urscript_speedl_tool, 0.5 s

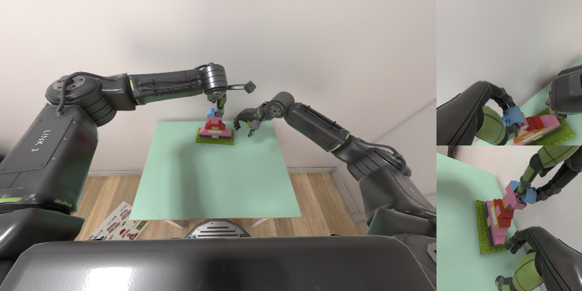R 115 502 431, 2 100 0, -72 1 70, 50, tips 15 14 124, 24 80 125, 6 79 125, -10 41 66, -21 39 60. L 7 410 469, -2 100 3, -6 3 -100, 26, tips 15 -26 124, 24 -67 125, 7 -68 125, -10 -42 56, -22 -41 51. Base. Head -1 55. Camera 1343, 0 82 57, 100 0 0

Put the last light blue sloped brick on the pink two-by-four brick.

speedl(in_tool([-0.001, -0.001, 0.000, 0.00, 0.00, 0.00]), a=5) # right
rq_move(121) # right
set_thumb([0.000, 0.000, 0.000]) # right
set_index([0.000, 0.000, 0.000]) # right
set_middle([0.000, 0.000, 0.000]) # right
set_ring([0.000, 0.000, 0.000]) # right
set_little([0.000, 0.000, 0.000]) # right
speedl(in_tool([-0.003, 0.002, 0.003, 0.00, 0.00, 0.00]), a=5) # left
rq_move(225) # left
set_thumb([0.000, 0.000, 0.000]) # left
set_index([0.000, 0.000, 0.000]) # left
set_middle([0.000, 0.000, 0.000]) # left
set_ring([0.000, 0.000, 0.000]) # left
set_little([0.000, 0.000, 0.000]) # left
set_base([0.000, 0.000, 0.000])
set_head([0.00, 0.00])
